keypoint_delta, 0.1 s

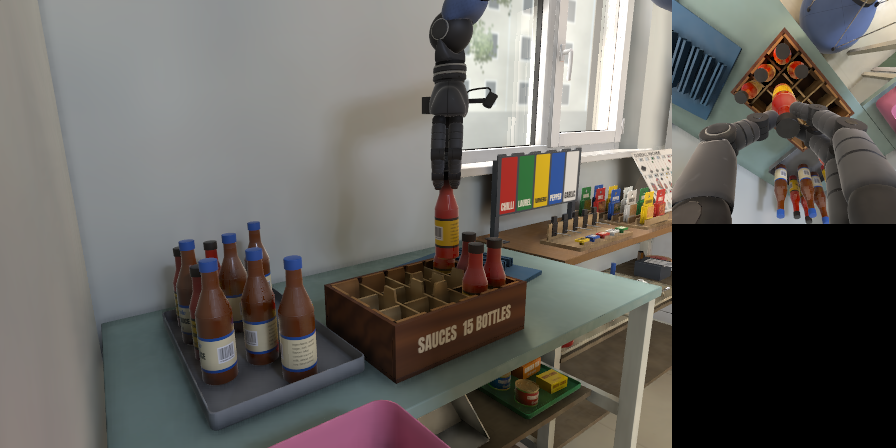R 213 82 783, -2 100 -2, -30 -2 -95, 13, tips 0 -18 176, 15 16 177, -15 19 178. Base. Camera 387, -1 21 98, 100 4 0

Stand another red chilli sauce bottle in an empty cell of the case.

R507515506499500489506501513t500522490i500486494m500479492
